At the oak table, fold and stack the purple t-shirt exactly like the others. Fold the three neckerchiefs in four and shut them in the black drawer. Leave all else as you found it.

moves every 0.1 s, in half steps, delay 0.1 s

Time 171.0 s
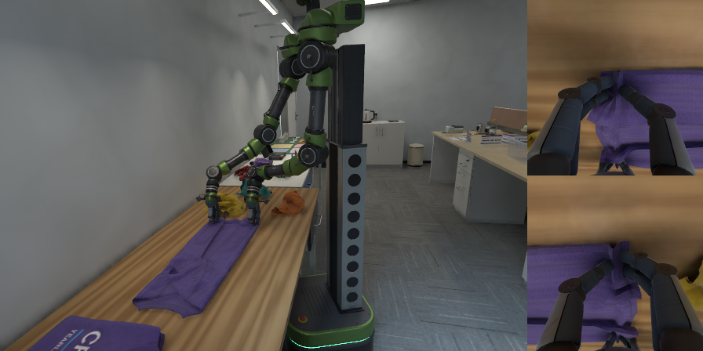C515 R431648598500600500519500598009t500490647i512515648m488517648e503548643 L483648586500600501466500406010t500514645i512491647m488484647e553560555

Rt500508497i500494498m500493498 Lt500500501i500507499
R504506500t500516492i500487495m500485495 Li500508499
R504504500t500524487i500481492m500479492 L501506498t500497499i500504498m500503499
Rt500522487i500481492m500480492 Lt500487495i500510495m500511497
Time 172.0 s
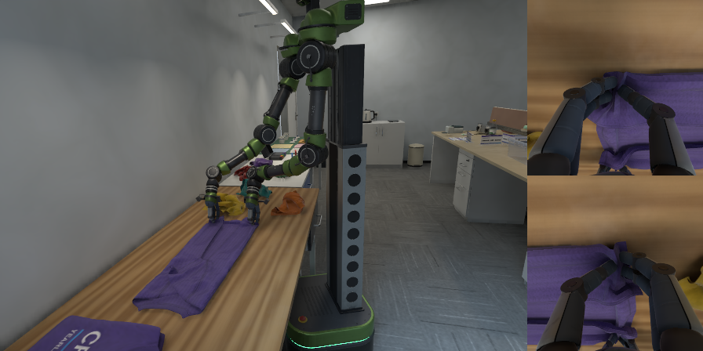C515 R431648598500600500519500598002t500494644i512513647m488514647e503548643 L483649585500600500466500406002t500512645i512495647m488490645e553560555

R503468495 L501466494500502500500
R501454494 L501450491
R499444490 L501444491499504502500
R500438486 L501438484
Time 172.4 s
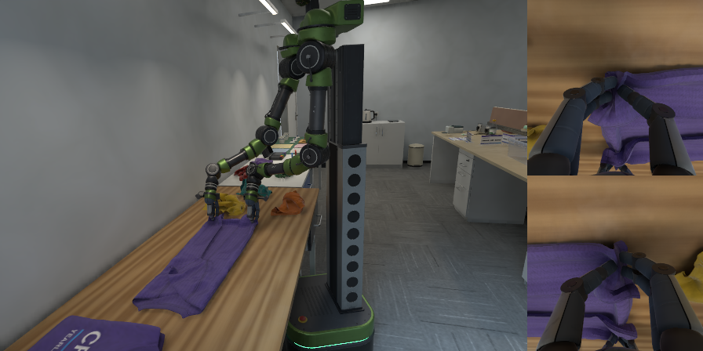C515 R430642597500600500519500598002t500495644i512513647m488514647e507550645 L483642584500600500465500406002t500512645i512495647m488490645e556560553

R497432479 L497432479
R495428474 L495428474500500500500
R495428471 L495428471
R494430468 L494432468
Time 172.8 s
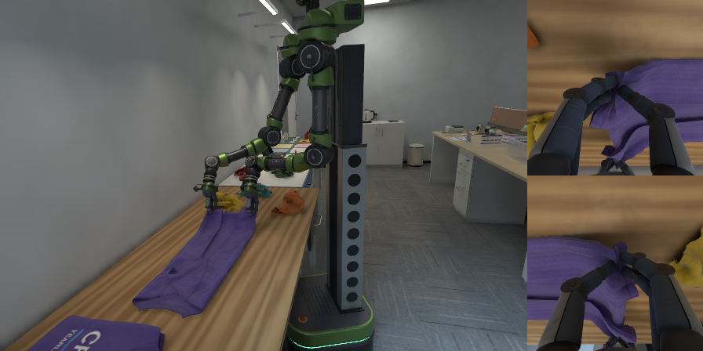C515 R430630593500600500519500598002t500495644i512513647m488514647e509551645 L482630580500600500465500407002t500512645i512495647m488490645e560560550

R493436465 L494436464
R491438461 L494440461
R492440460 L492442460
R492440460 L492442460
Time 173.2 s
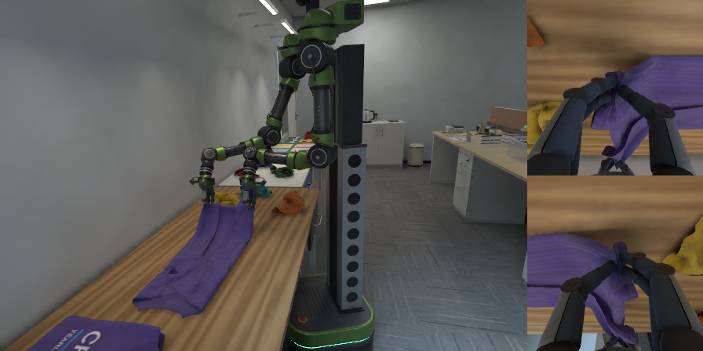C515 R428620587500600500519500598002t500495644i512513647m488514647e508550642 L480619573500600500465500406002t500512645i512495647m488490645e563560549

R494444461 L493444462
R495460474 L495460474
hold
R500492496
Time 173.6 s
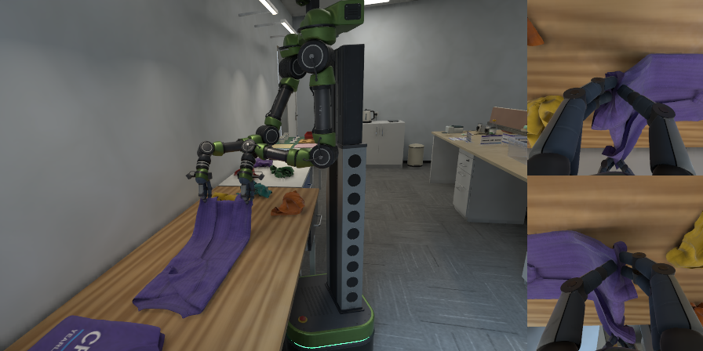C515 R427612581500600500519500598002t500495644i512513647m488514647e506549640 L479612568500600500465500406002t500512645i512495647m488490645e564560548

hold
R502498501 L502498501
hold
hold
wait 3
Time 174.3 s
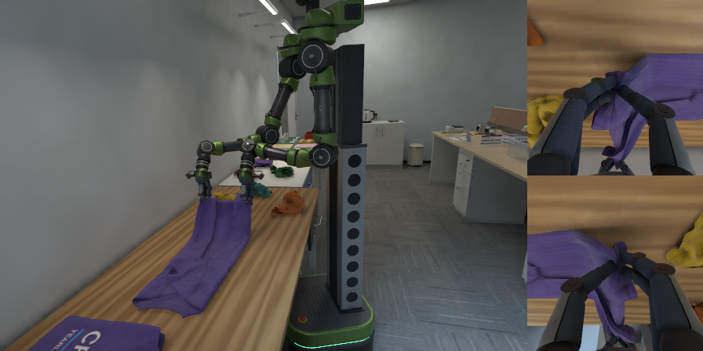C515 R427612581500600500519500598002t500495644i512513647m488514647e506549640 L479612568500600500465500406002t500512645i512495647m488490645e564560548

B502504500
B505512500
B509522500
B512531500
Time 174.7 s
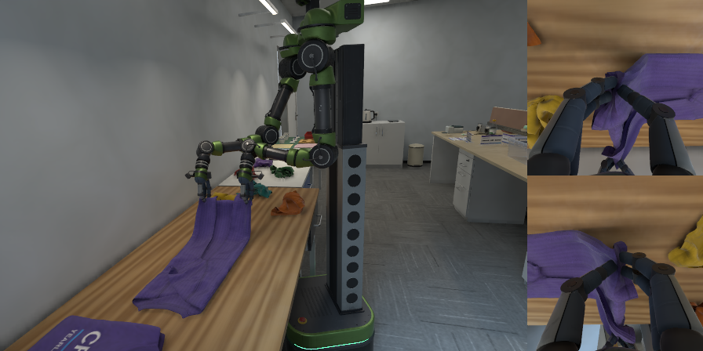C515 R426612578500600499519501598002t500495644i512513647m488514647e504549635 L478612565500600499465499406002t500512645i512495647m488490645e562560544

B515539500
B518546500
B520552499
B522557499
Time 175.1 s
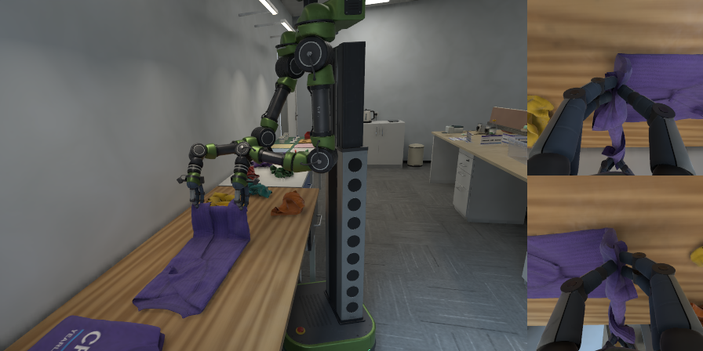C515 R420612557500600500519500598002t500495644i512513647m488514647e499549615 L473612543500600500465500406002t500512645i512495647m488490645e557560524

B523560500
B525563500
B525564500
B525565499
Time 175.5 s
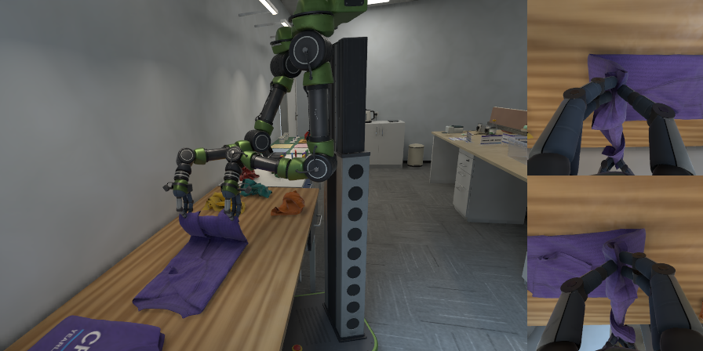C515 R413612529500600500519500598002t500495644i512513647m488514647e492549587 L465612516500600500464500407002t500512645i512495647m488490645e550560496

B525563499
B524561500
B522557500
B520552500
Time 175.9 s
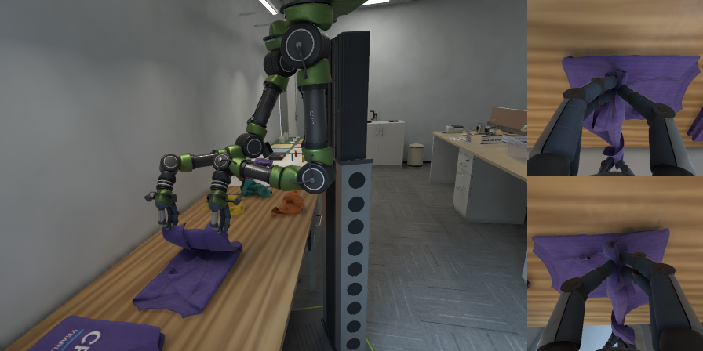C515 R406612501500600500519500598002t500495644i512513647m488514647e485549560 L458612488500600500464500407002t500512645i512495647m488490645e543560468

B518546500
B516539500
B513531499
B509522500
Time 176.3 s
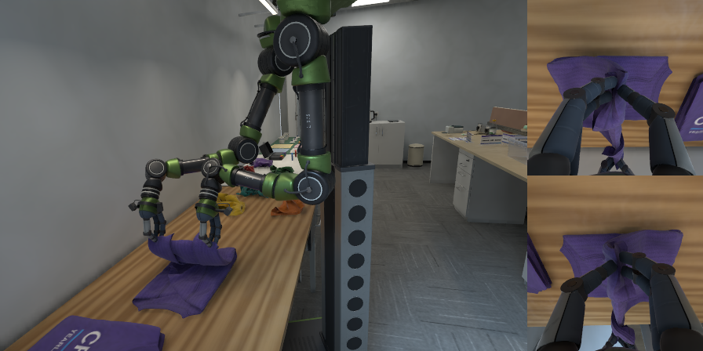C515 R401612483500600500519500598002t500495644i512513647m488514647e480549542 L453612470500600500464500407002t500512645i512495647m488490645e538560450

B505514500
hold
hold
hold
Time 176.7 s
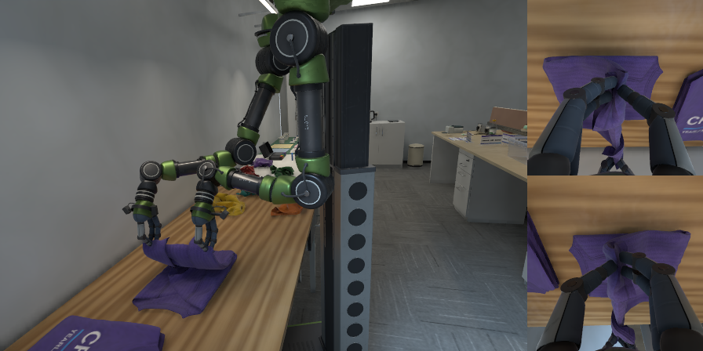C515 R400612480500600500519500598002t500495644i512513647m488514647e480549538 L452612466500600500464500407002t500512645i512495647m488490645e537560446

hold
hold
hold
hold
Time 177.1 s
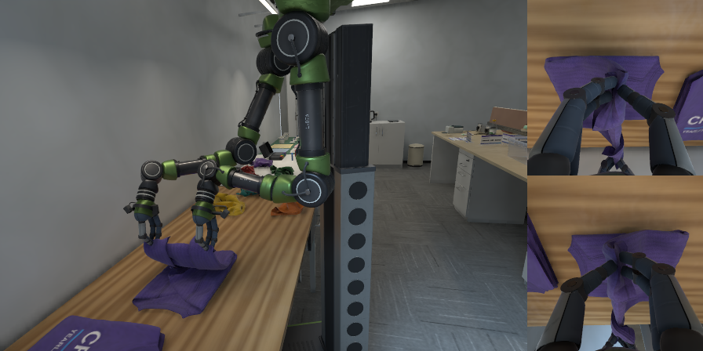C515 R400612480500600500519500598002t500495644i512513647m488514647e479549538 L452612467500600500464500407002t500512645i512495647m488490645e537560447

hold
hold
hold
hold
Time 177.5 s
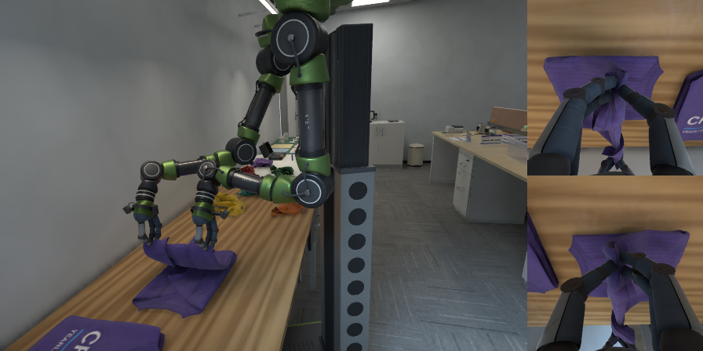C515 R400612480500600500519500598002t500495644i512513647m488514647e479549538 L452612467500600500464500407002t500512645i512495647m488490645e537560446

hold
hold
hold
R502504501 L502504501
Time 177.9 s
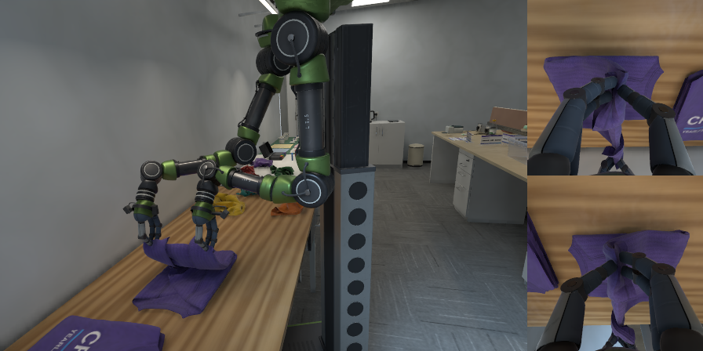C515 R400612480500600500519500598002t500495644i512513647m488514647e479549538 L452612466500600500464500407002t500512645i512495647m488490645e537560446

R502518501e498516499 L502518501e499518502
R502536501e498534499 L502536501e499536502
R502552501e498550499 L502552501e499550502
R502560501e498552499 L502560501e500554500
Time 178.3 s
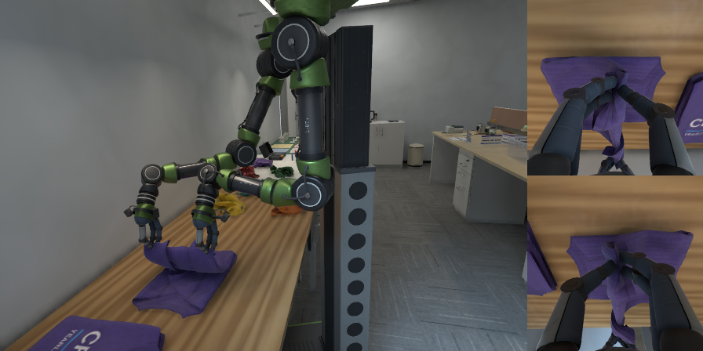C515 R400618480500600500519500598002t500495644i512513647m488514647e479553538 L452617467500600500464500407002t500512645i512495647m488490645e537564447

R502558501e498552499 L502558501e500554500
R502548501e498552499 L502550501e500554500
R503532502e500546500 L503532499e499546502
hold
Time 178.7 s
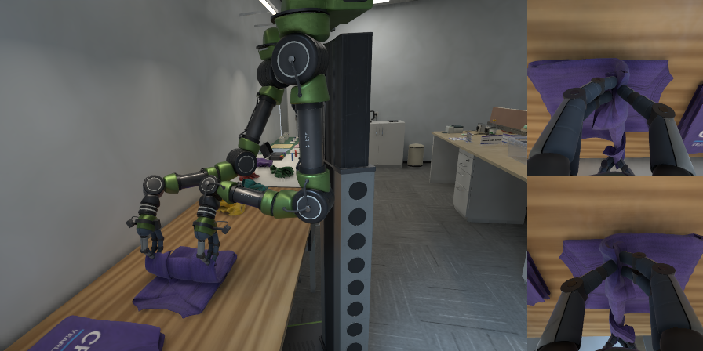C515 R400627480500600500519500598002t500495644i512513647m488514647e479562538 L452626467500600500464500407002t500512645i512495647m488490645e537573446

hold
L502500501
hold
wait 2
R500506488 L501506491500498500500
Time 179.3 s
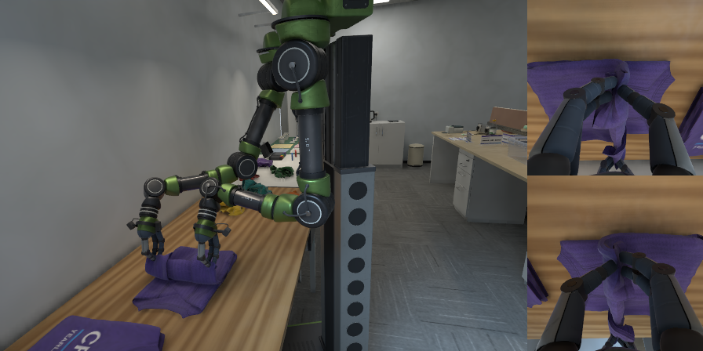C515 R400627480500600500519500598002t500495644i512513647m488514647e479564538 L452627466500600500464500407002t500512645i512495647m488490645e537575446

R499512478 L500514481
R498518468 L501520472500496500500
R499520467 L500522469500496500500
R498520466 L500522469500496500500
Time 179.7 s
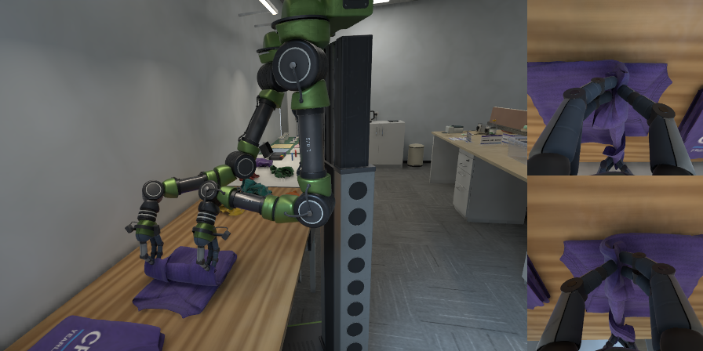C515 R399630476500600500519500598002t500495644i512513647m488514647e477562535 L452630463500600500466500406002t500512645i512495647m488490645e538575446

R498520468499498502500 L499522471499496502500
R500524474 L500524474
R500526481 L501528479
R501528484 L501530484
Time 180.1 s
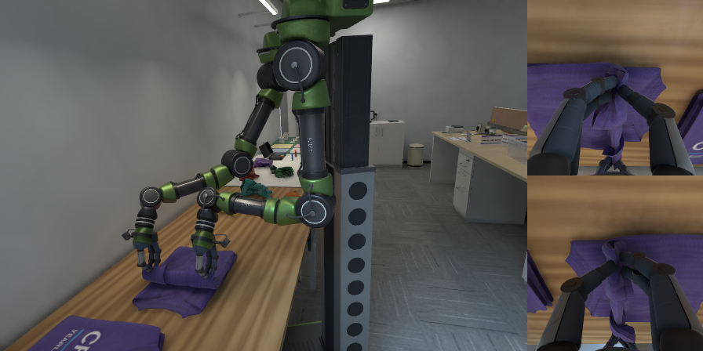C515 R399634471500600500519500598002t500495644i512513647m488514647e474559532 L452634458500600500468500405002t500512645i512495647m488490645e539574446

R500530486 L500530486
R498530485 L498530485
R500530486 L499530483
R500530486 L499530483
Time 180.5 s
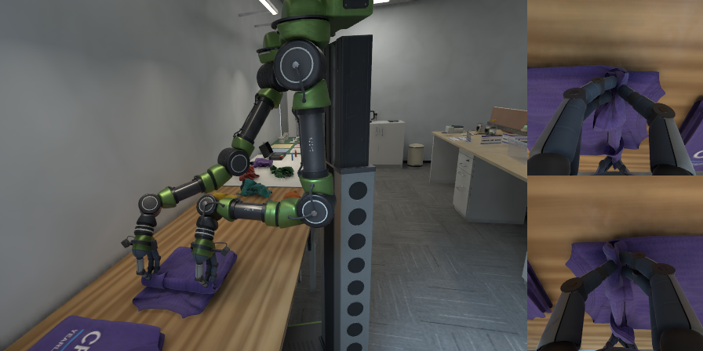C515 R398640468500600500518500598002t500494644i512513647m488514647e471557529 L451640455500600500468500405002t500512645i512495647m488490645e539574447

R500528488 L500528486
R501518491 L501520491
hold
hold
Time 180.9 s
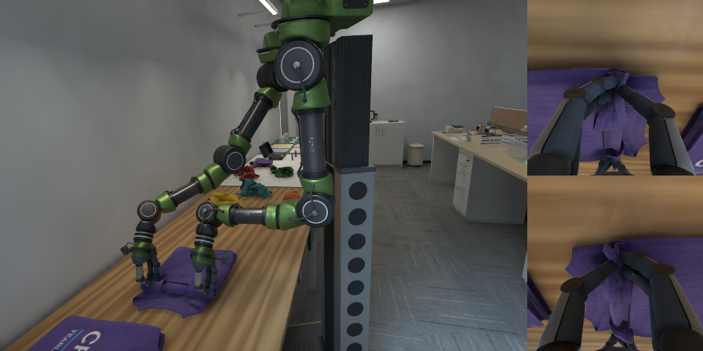C515 R398643466500600500518500598002t500494644i512513647m488514647e469554527 L451643453500600500468500405002t500512645i512495647m488490645e539574447

hold
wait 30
R503498502t500517490i500484493m500484493 L502498501498498499500t500482491i500516492m500511495
R505496503497502501500t500501497i500497497m500497497 L502498501497498501500t500496497i500500497m500499499
R505496503496502500500t500479501i500514500m500514500 L501496503496496500500t500515501i500480500m500482502
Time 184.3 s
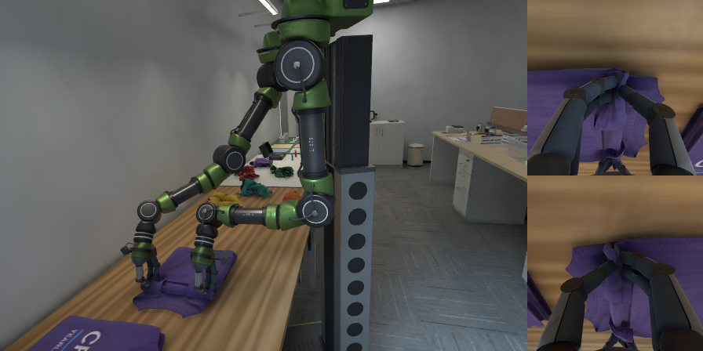C515 R398643466500600500519500598002t500494644i512513647m488514646e469554527 L451643453500600500468499405002t500512645i512494647m488490645e539575447

R505496503494502501500t500472501i500521500m500520500 L501496503494496501500t500523501i500474500m500477502
R506496501t500471502i500522501m500521501 L501494503t500525501i500474500m500477501
R508496503494500501500t500485500i500512500m500511500 L501494503496496502500t500513500i500485500m500488500
R506494501t500495500i500504500m500504500 L501494503496496502500t500504500
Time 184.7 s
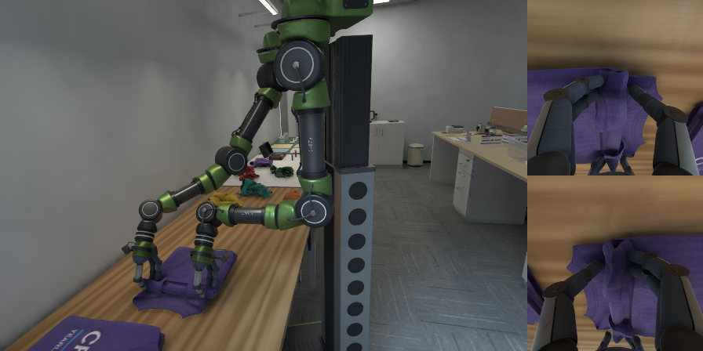C515 R399643466499600497520503598050t500465646i512533647m488533647e471556529 L451643453499600497470497405049t500535645i512469647m488467647e538575447

R505494503494502501500t500501500 L501494503494496501500i500498500
R505494503 L502496504496496500500
R504494500494502501500 L502494501496496500500
R500492488491500504500 L497494489492498502500
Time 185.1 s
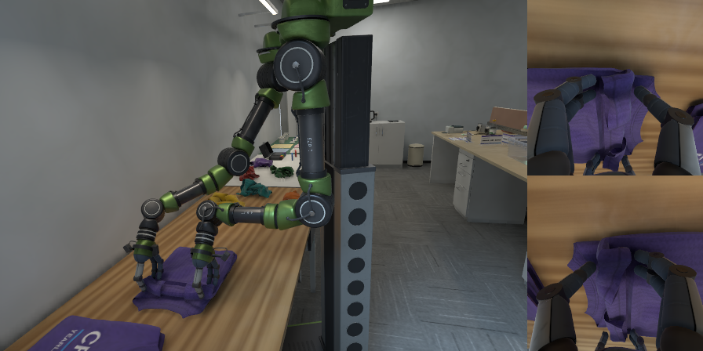C515 R400642466499600494520506598053t500464645i512535647m488535647e473558530 L451642453499600494473494404053t500536645i512466647m488465647e537575447

R497492475487500506500 L494492475486500503500
R495492466483502508500 L492492467481500504500
R493492462483502508500 L493492462481500504500
R493492462481500507500 L491494461481500504500
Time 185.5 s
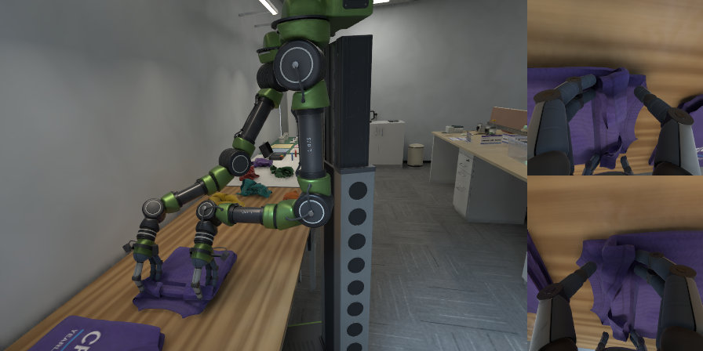C515 R399641462495599487520514597053t500465645i512535647m488535647e473558530 L450641449497599486473486405053t500536645i512465647m488465647e537575447

R493492462483500508500 L491494461481500504500
R494494464486500508500 L492494464483500504500
R494494464489502507500 L493494465488500504500
R495496466490502505500 L495496466491500504500
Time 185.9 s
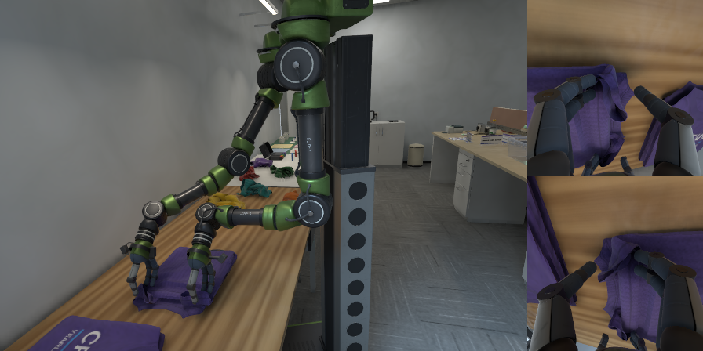C515 R397640455491597478520524595053t500465645i512535647m488535647e472556528 L448640442495597476474476407053t500536645i512465647m488465647e537575448

R494496468490500505500 L495498466491500504500m500501500
R494496468490500505500 L494498468491500504500
R494494468491500506500 L494496468490500501500
R496496469492502505500 L494496468490500501500
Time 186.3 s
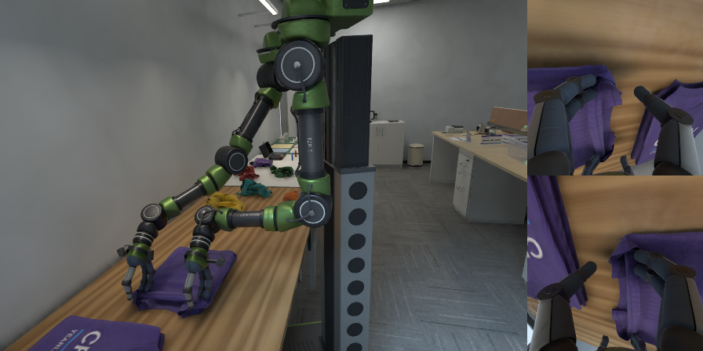C515 R396640449488595472519530594053t500465645i512535647m488535647e469553525 L446640436493596471474471408053t500536645i512465647m488466647e537575448

R495492471492502505500 L495492471492500502500
R499478483 L497478482493500503500
R500458496 L501460498
R505446508 L504446509
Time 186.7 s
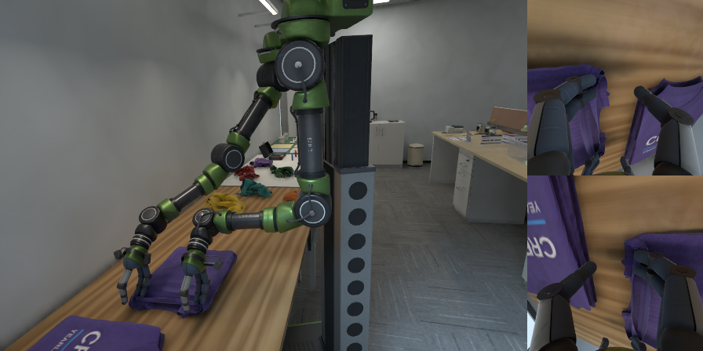C515 R394638444486594469519533592053t500465645i512535647m488535647e470553524 L445638431492594467474466409053t500536645i512465647m488466647e537575448

R506440518500500500500 L506442518502500501500
R509450534510498495500 L509450531512500496500
R512460550522498490500 L513462548525500494500
R514470561533498485500 L517470560534500491500
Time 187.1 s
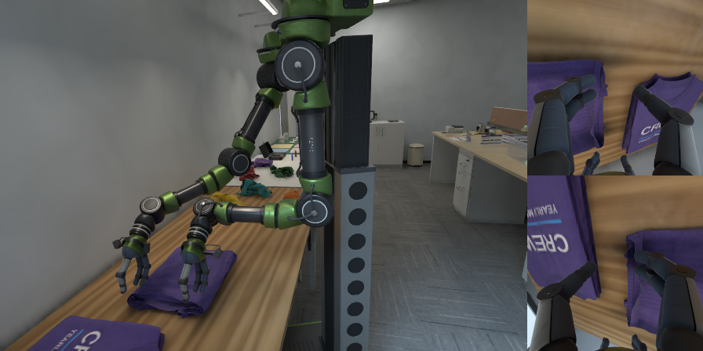C515 R395629448487595471519531593053t500465645i512535647m488535647e474558528 L446629435493595471474470408053t500536645i512465647m488466647e538575447

R515472566537500483500 L519474564537500490500
R514474568537500483500 L518474565537500490500
R514474565536500484500 L518476563536500492500
R511480547525500490500 L512482545526500495500
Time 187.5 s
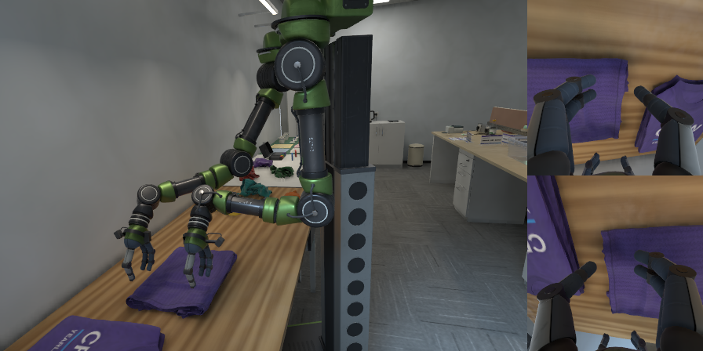C515 R398625459496600491521509597053t500465645i512534647m488535647e474558529 L449625446498600491473491404053t500536645i512465647m488466647e539575447

R506488525 L509490524
hold
L503498502501500498500
L502498501
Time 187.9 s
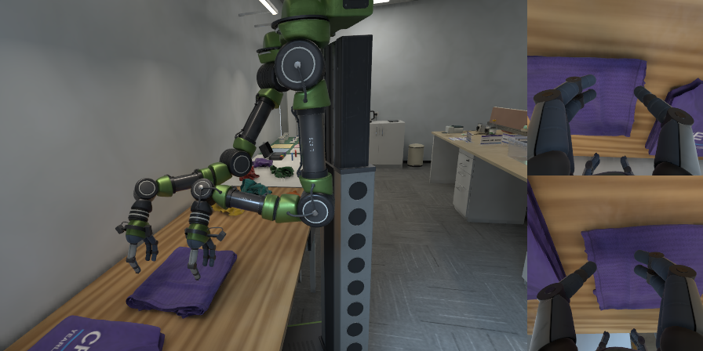C515 R399623463500600500521500598053t500465645i512534647m488535647e474558529 L450623451500600500473500404053t500536645i512465647m488466647e539575447

hold
hold
hold
B499497500
B496489500
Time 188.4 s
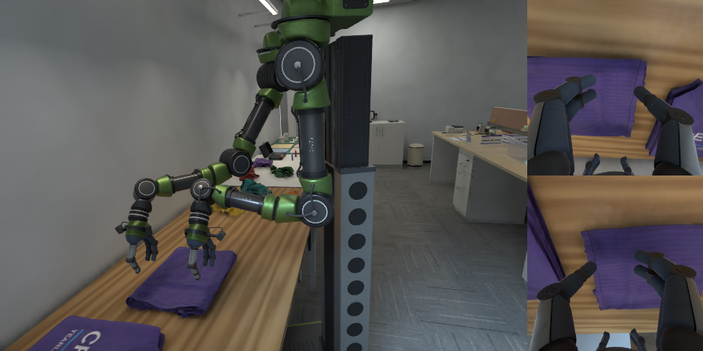C515 R399623463500600500521500598053t500465645i512534647m488535647e474558529 L450623451501600500473500404053t500536645i512465647m488466647e539575448

R502498504 B491476500
R504496509500500500500 B486464500
B483453499
B480446499
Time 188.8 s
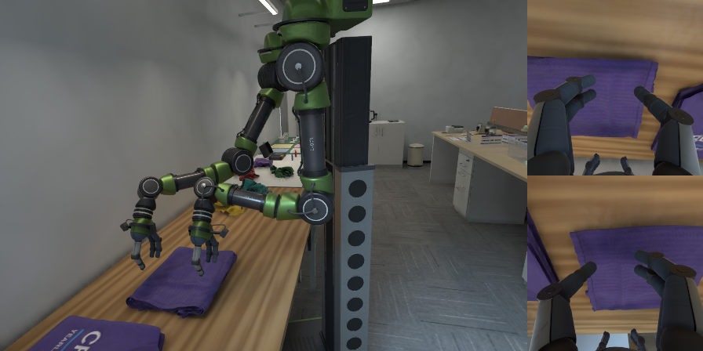C515 R402623475500600501521499598053t500465645i512534647m488535647e478558544 L453623462501600501473501404053t500536645i512465647m488466647e542575462

B478442499
B478441500
B479442500
B481447500
